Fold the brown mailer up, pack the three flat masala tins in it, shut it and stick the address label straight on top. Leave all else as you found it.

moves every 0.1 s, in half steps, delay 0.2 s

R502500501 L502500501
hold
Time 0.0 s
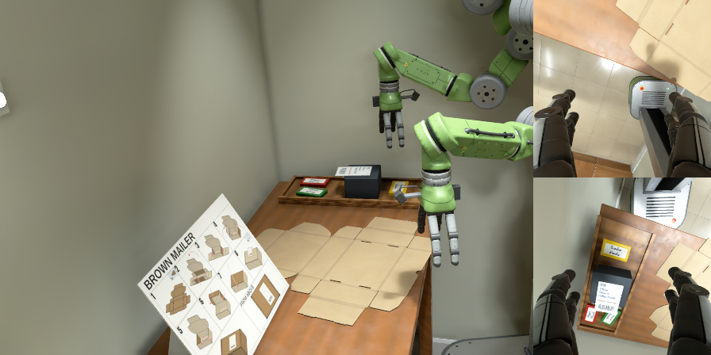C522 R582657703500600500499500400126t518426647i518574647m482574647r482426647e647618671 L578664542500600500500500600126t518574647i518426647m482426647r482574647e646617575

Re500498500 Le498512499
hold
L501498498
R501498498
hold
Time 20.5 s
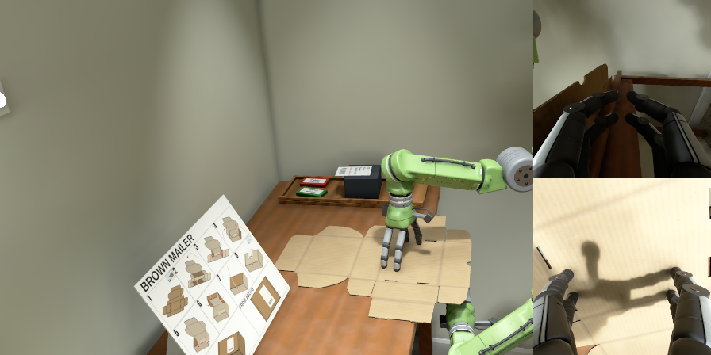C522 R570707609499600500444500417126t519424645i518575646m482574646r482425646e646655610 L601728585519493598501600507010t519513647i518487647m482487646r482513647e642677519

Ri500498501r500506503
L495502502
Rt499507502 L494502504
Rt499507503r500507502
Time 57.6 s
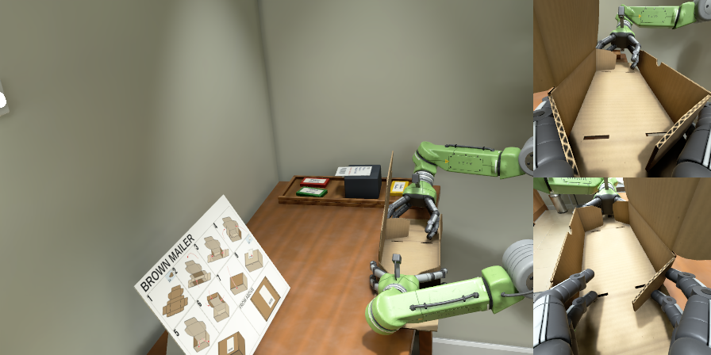C522 R580699624463555425410499544096t518453647i518565643m482550646r482454646e669656631 L566703575534522592594500466126t518593632i518419642m482417641r482593633e620670517

Rm500489501r500500501
R505514462
Rt500496500i500462503m500492501r500502501
R508514466t500500499i500477504m500491500r500508500
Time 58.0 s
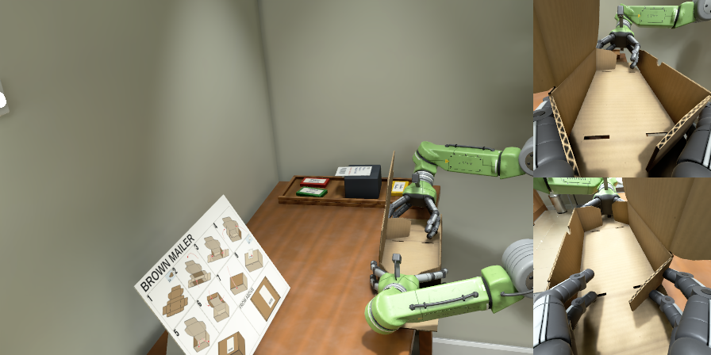C522 R580699624463555425410499544093t518453647i518563643m482548646r482453646e669656631 L566703575534522591594500465126t518593632i518419642m482417641r482594633e620670517

R511514474t500503500i500479504m500489500r500511499
R521514508i500479504
R535512551t500498500i500480504m500499500r500491500
R546506581502484501500i500478504m500501500
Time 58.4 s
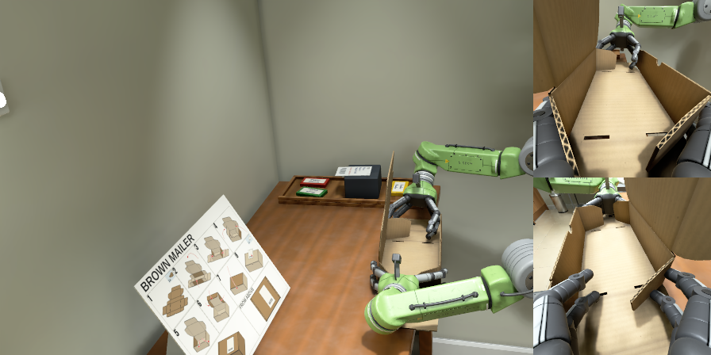C522 R581699624464555425410499543097t518453646i518566643m482550646r482460647e669656631 L566703575534522591594499465126t518593632i518419642m482417641r482594633e619670517

R552498589501486507500i500479503
R552482566502488519500i500492501 Lt500495503i500513506m500512506r500470513
R552476535503488530500i500502500
R548480511504490536500i500506499 Lt500496502i500514506m500514506r500472512
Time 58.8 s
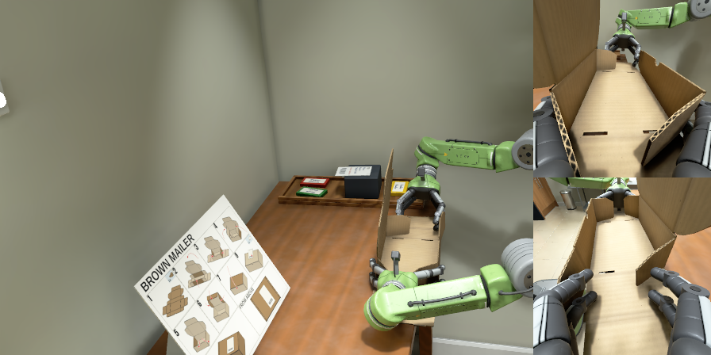C522 R591700641468554422406495535076t518451647i518544647m482548646r482452647e670653640 L566703578534522591594499465126t518589635i518417641m482416641r482590636e620670518

R546486503504490536500t500499500
R541496498504490536500
R538504495504492536500
R538510492504492536500 Lt500497502i500513506m500513506r500473511
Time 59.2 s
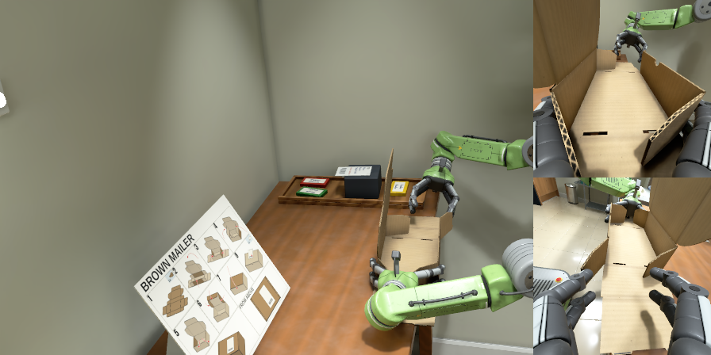C522 R601696644460547421409469528081t518451647i518548646m482549646r482451647e679656637 L566703578534522592594500465126t518589635i518419642m482417641r482590636e620670518

R537512489506492537500 Li500514506
R535516488506494537500
R533516488506494537500 Lr500473511
R535516488506494537500 Lr500474511
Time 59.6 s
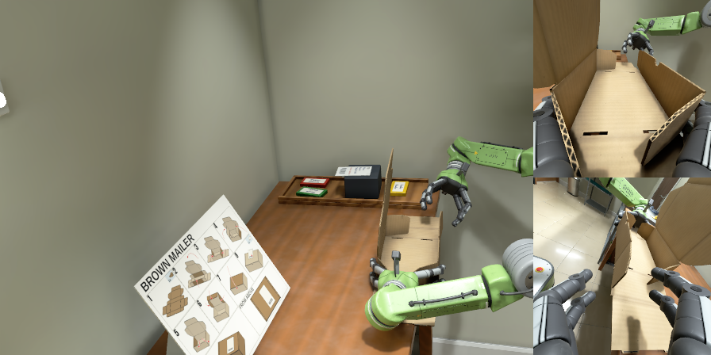C522 R609698642452538421420444521082t518451647i518549646m482549646r482451647e687661632 L566703578534522592594500466126t519590634i518419642m482417641r482590636e620670518

R536518487506494537500 Lm500514507
R533518488506494537500
R533518488506494537500
R530522488508494538500 Lm500516507r500475511
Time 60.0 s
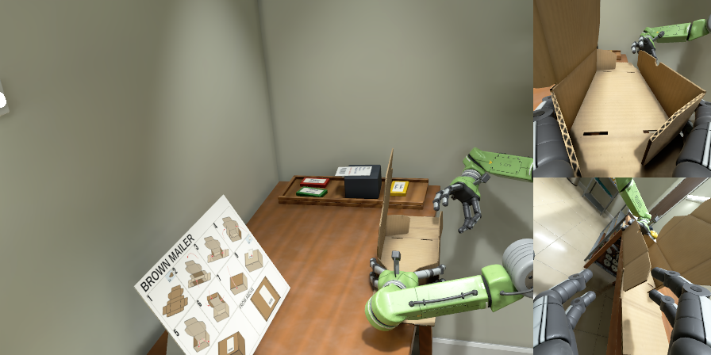C522 R615701640447529421436425515082t518451647i518549646m482549646r482451647e691665628 L566703578534522592594500466126t519590634i518419642m482417641r482590636e620670518

R527526491509494536500 Lt500497501
R520532492510496534500 Li500514506
R512540495512500535500
R506544496513502536500
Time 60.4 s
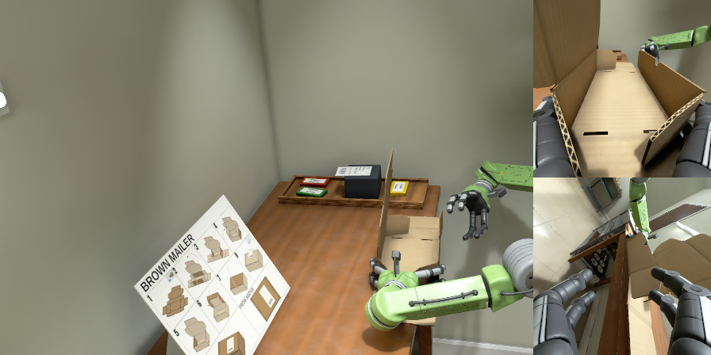C522 R622707638443517420462408507082t518451647i518549646m482549646r482451647e694670625 L566703578533522592594500466126t519590634i518420642m482417641r482591636e620671518

R504548496514502534500 Lr500475511
R495562497512502529500
R483578498509502522500
R458568508507502513500
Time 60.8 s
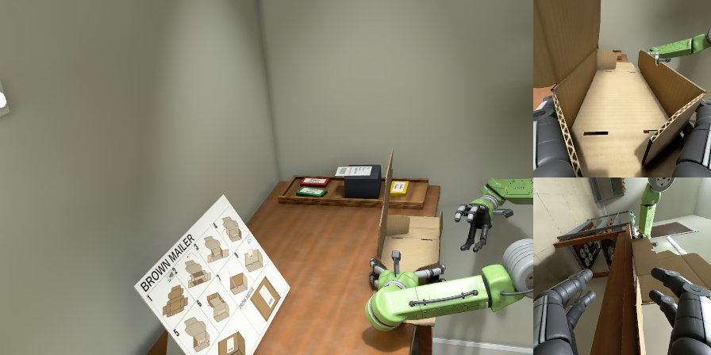C522 R622717637439509421488401498082t518451647i518549646m482549646r482451647e694677627 L566703578533522592594500466126t519591634i518420642m482418641r482591635e620671518

R435544519 Lt499497502r500476511
R447496516
R475446505
R492426494
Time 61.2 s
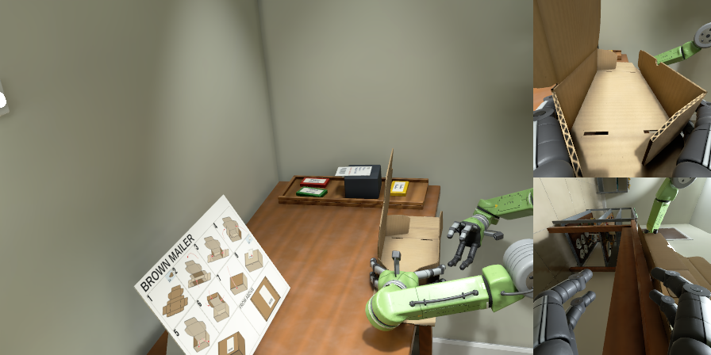C522 R612729639438506422497400495082t518451647i518549646m482549646r482451647e685678637 L566703578533522592594499466126t518591634i518420643m482418642r482592635e621671518

R495428484500500500500
R490434475m500504501 Lm500514506
R487440469m500507501 L505508503m500513506r500476511
R490458475m500509500 Lt500495503i500517507r500477511
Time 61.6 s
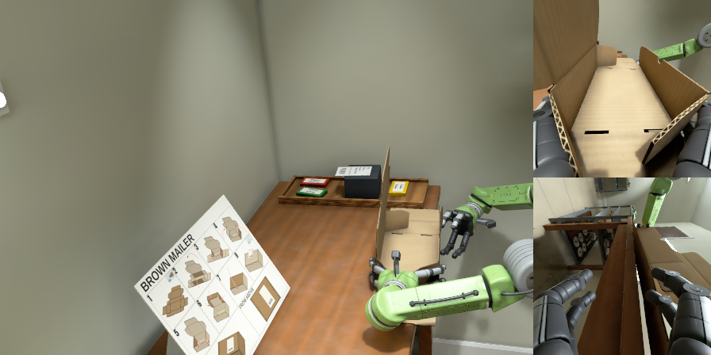C522 R610715637438507422495400494082t518451647i518549646m482543646r482451647e690676629 L566702578532521592594499467126t518593633i518418641m482419642r482592635e620671518

R495480488m500513500 Lm500511505
Rm500515500 Lm500510504
Rm500516500 Lt499493504
Rm500516499
